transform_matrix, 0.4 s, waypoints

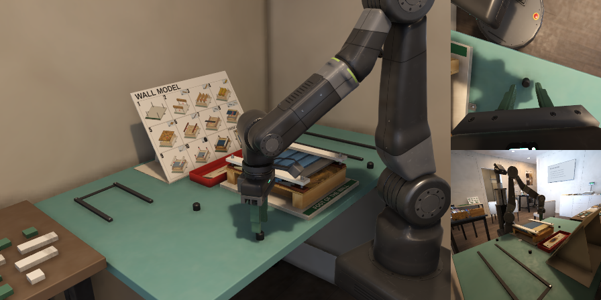R 235 302 32, 0 0 -100, -59 80 0, 40. Base. Camera -444 788 534, 80 -48 -36, -53 -85 -5
matrix: -0.805 -0.594 0.000 0.235 -0.594 0.805 -0.001 0.302 0.001 0.000 -1.000 0.032; gripper: 0.040
base: 0.000 0.000 0.000

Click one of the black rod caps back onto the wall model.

matrix: -0.799 -0.601 0.000 0.234 -0.601 0.799 -0.002 0.303 0.001 -0.001 -1.000 0.006
